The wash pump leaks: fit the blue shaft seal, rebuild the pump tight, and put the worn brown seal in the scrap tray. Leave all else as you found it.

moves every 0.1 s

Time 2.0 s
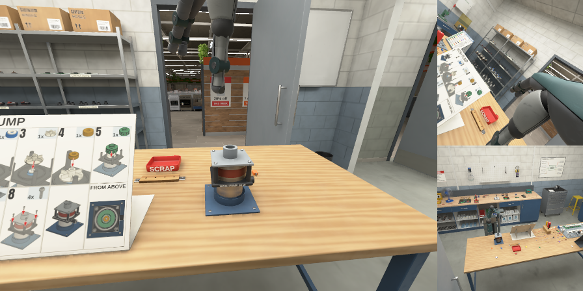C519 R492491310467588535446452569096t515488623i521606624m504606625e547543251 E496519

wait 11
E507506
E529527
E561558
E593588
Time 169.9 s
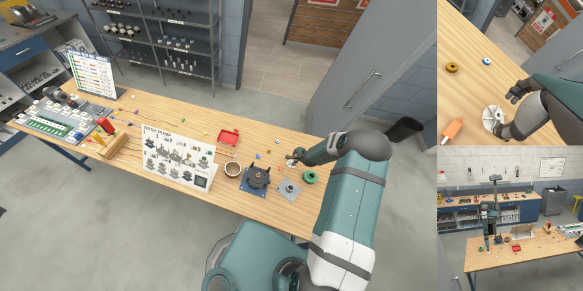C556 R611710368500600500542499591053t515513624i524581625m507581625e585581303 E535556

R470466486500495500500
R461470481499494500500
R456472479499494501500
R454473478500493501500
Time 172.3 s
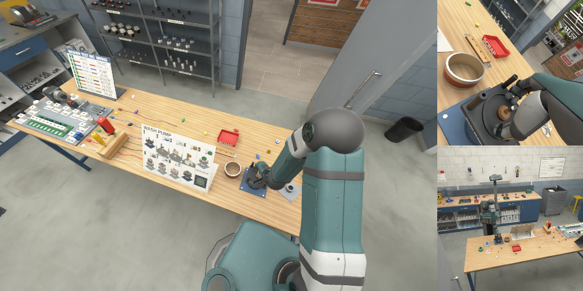C556 R552702339500600500503500600053t515513624i524581625m507581625e555562299 E535556

hold
Rt501499500i500501501
hold
Rt501505500i500496500m500496500
Rt500505500i500495500
Ri500495500m500496500
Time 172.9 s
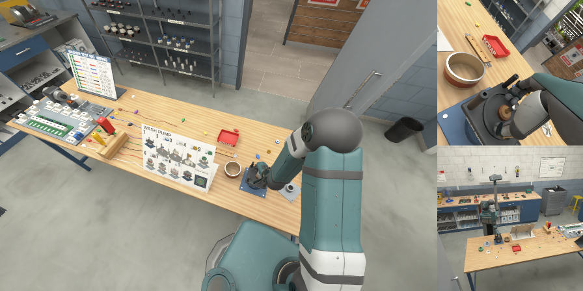C556 R552703339500600500503500600045t515517624i524576625m507577625e555563300 E535556

Rt500504500i500495500m500496500
Rt500504500i500495500m500496500
Rt500504500i500495500m500496500
Rt500504500i500495500m500496500
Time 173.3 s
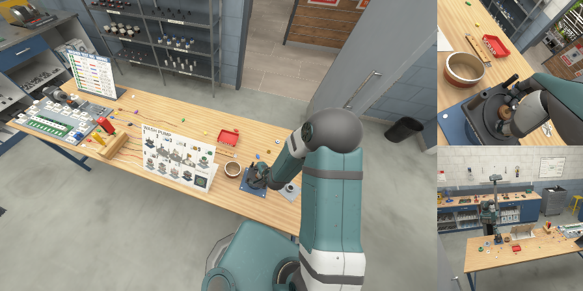C556 R552703339500600500503500600036t515521624i524571625m507572625e555563300 E535556

Rt500504500i500495500m500496501
Rt500504500i500495500m500496501
Rt500504500i500495500m500496500
Rt500504500i500495500m500494500
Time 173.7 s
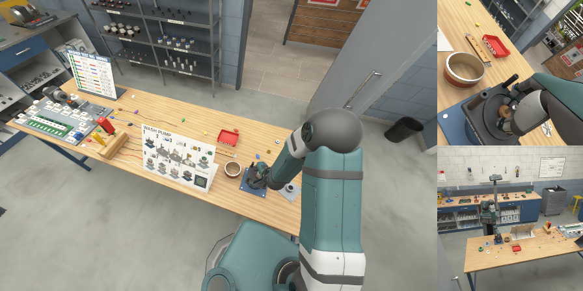C556 R552703339500600500503500600027t515525624i524565625m507568626e555562300 E535556

Rt500504500i500495500m500494500
Rt500505500i500499500m500495500
Rt500502499i499498499m500499499
Rt500506499i499496499m500498499
Rt500510497i499494498m500496498
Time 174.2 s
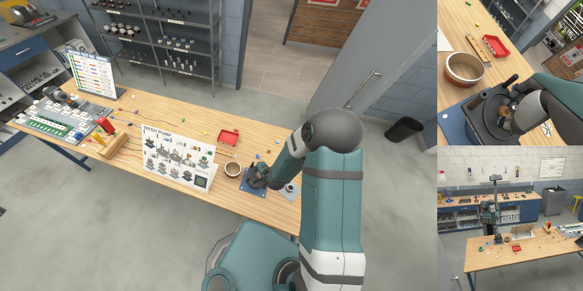C556 R552703339500600500503500600022t515527624i524563626m507564625e555562300 E535556

Rt501511497i499493498m499495498
Rt501511497i499493498m499494498
hold
hold
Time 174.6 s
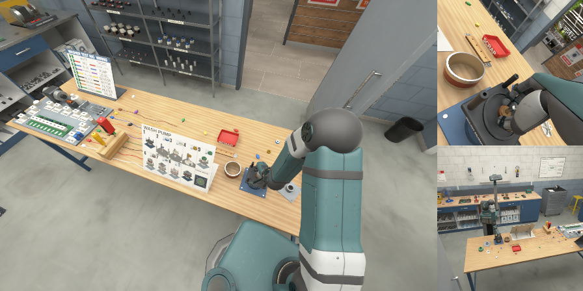C556 R552703339500600500503500600020t515528624i524562625m506563625e555563300 E535556

hold
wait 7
R500494500
R500487501
R500482501
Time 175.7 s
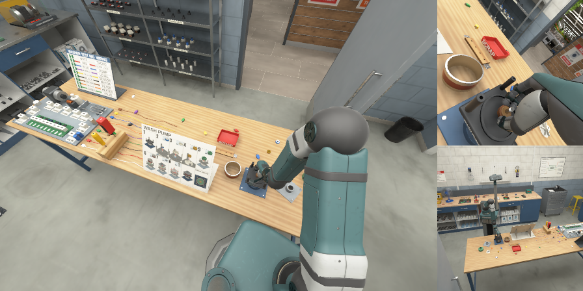C556 R552699339500600500503500600020t515528624i524562625m506563625e555560298 E535556

R500482500
R500482500
R500481501
R500476502
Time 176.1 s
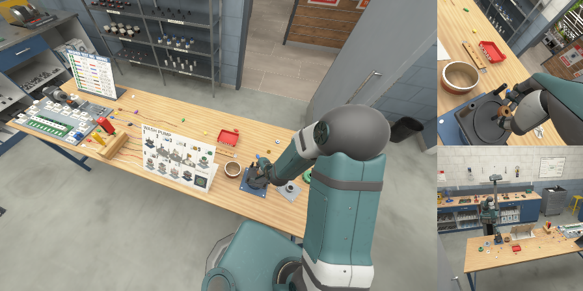C556 R552691340500600500503500600020t515528624i524562625m506563625e554554292 E535556

R500472504
R500476513
R500485525
R501498540
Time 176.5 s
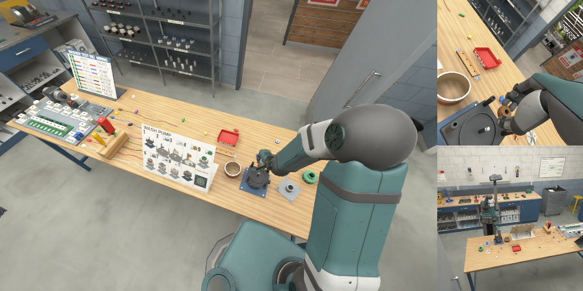C556 R552683347500600500503500600020t515528624i524562625m506563625e554548286 E535556

R501509550500500500500
R500517554
R500523553
R500528550501499500500
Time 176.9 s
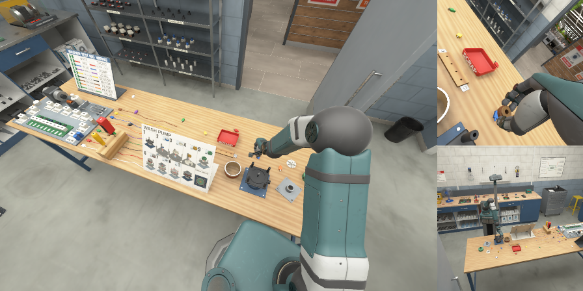C556 R552689367500600499503501600020t515528624i524562625m506563625e554559297 E535556

R500532549
R500534547
R500535546
R500536544
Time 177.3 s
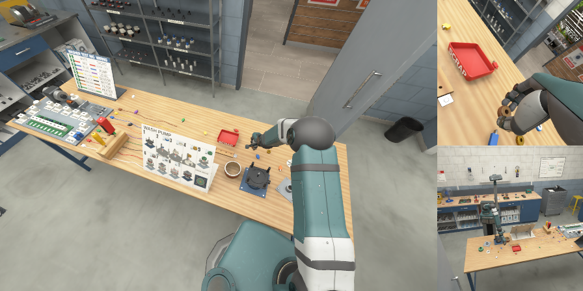C556 R552705389500600499502501600020t515528624i524562625m506563625e554577309 E535556

R500538540
R500539527
R500538514
R500529504
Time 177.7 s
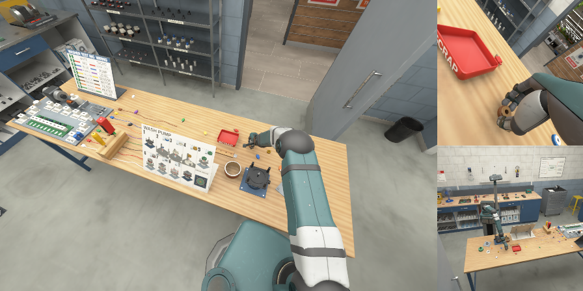C556 R552721399500600499502501600020t515528624i524562625m506563625e554597315 E535556

R500518501
R500508500
hold
hold
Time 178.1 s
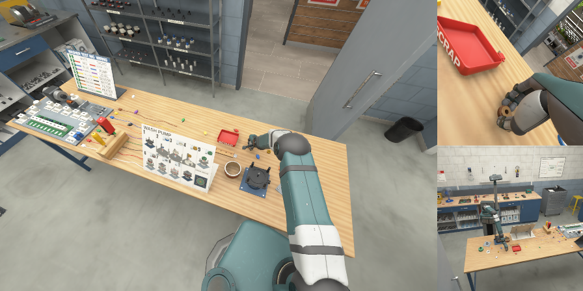C556 R552724399500600500502500600020t515528624i524562625m506563625e554602316 E535556

Rt500508499i499495499m500496499
Rt500503500i500498500m500499500
Rt500499500i500501500m500501500
Rt500497500i500503500m500503500
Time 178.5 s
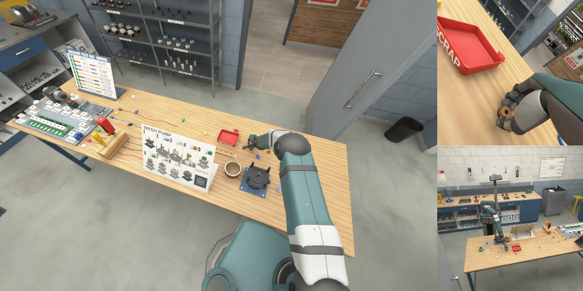C556 R552724399500600500502500600022t515526625i525563626m506564626e554602316 E535556

Rt500495499i500505499m500505499
Rt500484499i501519499m500518499
Rt500484500i500517500m500515500
Rt500491500i499512500
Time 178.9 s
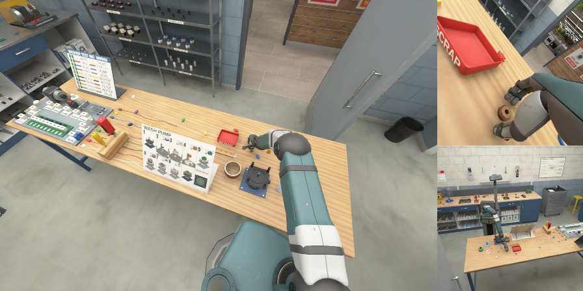C556 R552724399500600500502500600053t515512624i525580625m506579625e554602316 E535556

Rt500499500i499503500
Rm501500500
Ri500499500
hold
R500499500
R500493500
R500484500
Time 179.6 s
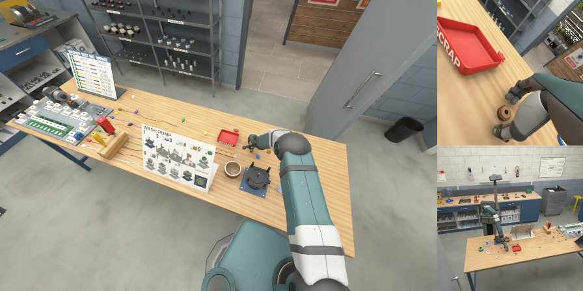C556 R552723399500600500502500600052t515513624i524580625m507580625e554601316 E535556

R502474500
R504469501
R512473503500502500500
R522482505499504500500
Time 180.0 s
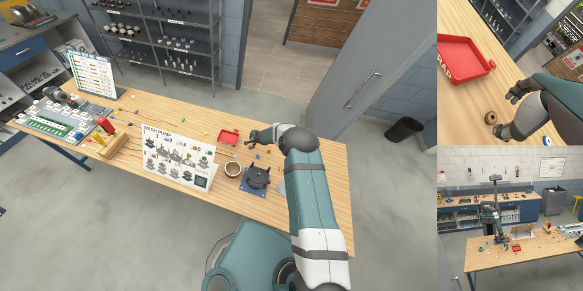C556 R554712400500600501503499600052t515513624i524580625m507580625e555592314 E535556

R534493508499506500500
R543500511500507500500
R550504511500508500500
R552505511500508500500
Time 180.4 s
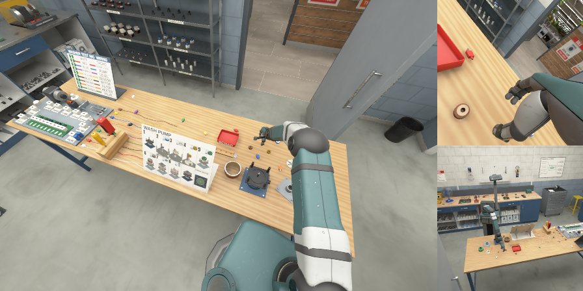C556 R571710404500600500513500599052t515513624i524580625m507580625e563595314 E535556

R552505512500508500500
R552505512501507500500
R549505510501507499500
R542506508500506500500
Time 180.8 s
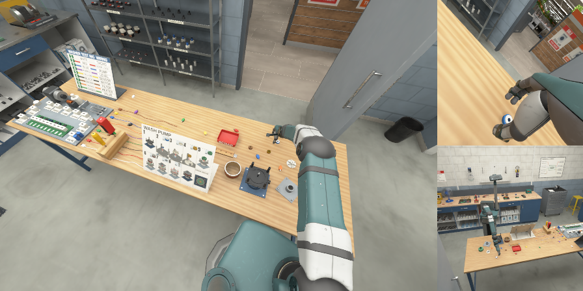C556 R592713409500600500524500597052t515513624i524580625m507580625e572604314 E535556

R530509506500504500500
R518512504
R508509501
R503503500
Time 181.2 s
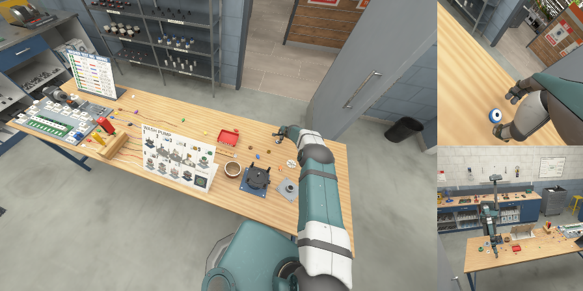C556 R600717411500600499528501596052t515513624i524580625m507580625e576613313 E535556

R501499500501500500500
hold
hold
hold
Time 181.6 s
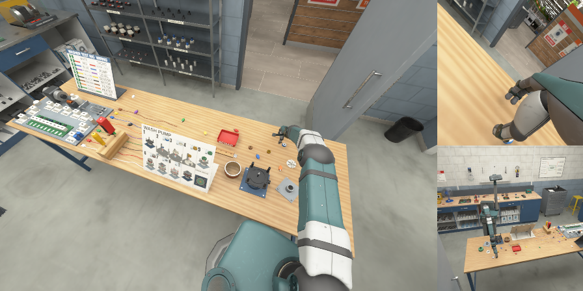C556 R601717411500600500528500596052t515513624i524580625m507580625e576613313 E535556

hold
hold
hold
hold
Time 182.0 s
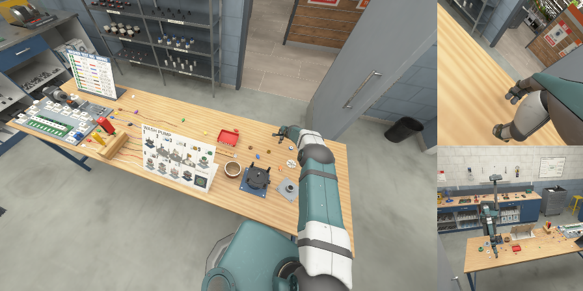C556 R601717411500600500528500596052t515513624i524580625m507580625e576612313 E535556

R504497496500501500500
R508495491500502500500
R511498488500502500500
R511503488500502500500
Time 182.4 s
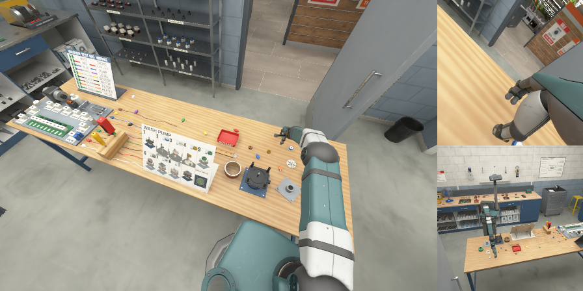C556 R603716408500600500530500595052t515513624i524580625m507580625e578609313 E535556

R508503492
hold
hold
hold
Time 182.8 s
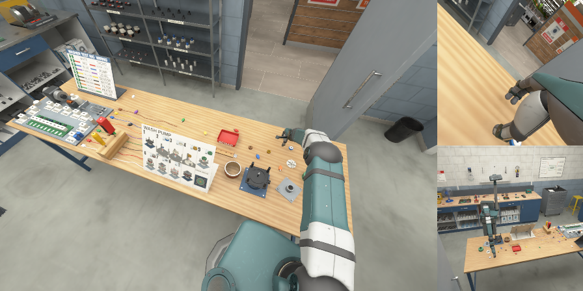C556 R605716406500600500531500595052t515513624i524580625m507580625e579608313 E535556

R502494499
R505488497500501500500
R511490493500502500500
R517497490500503500500
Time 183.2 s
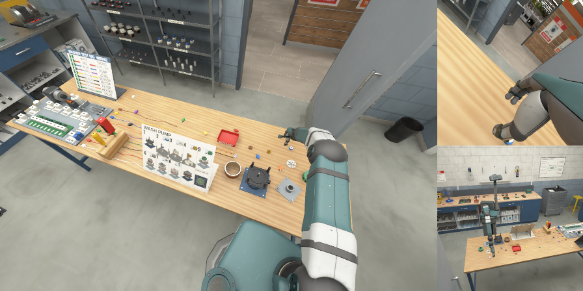C556 R609713404500600500533500594052t515513624i524580625m507580625e580604312 E535556

R522505488500504500500
R524508488500505500500
R521508488500504500500
R517506490500503500500
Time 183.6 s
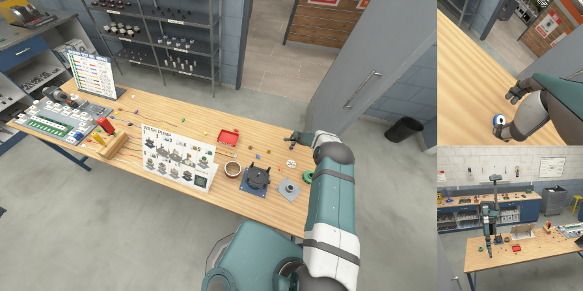C556 R617716399500600500538500592052t515513624i524580625m507580625e584605310 E535556

R511504493
hold
hold
hold
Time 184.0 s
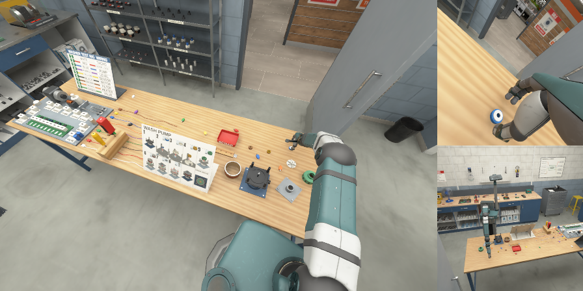C556 R619717398500600500539500592052t515513624i524580625m507580625e586605310 E535556

R500507500
R500514500
R500518500
R500516500500500500500
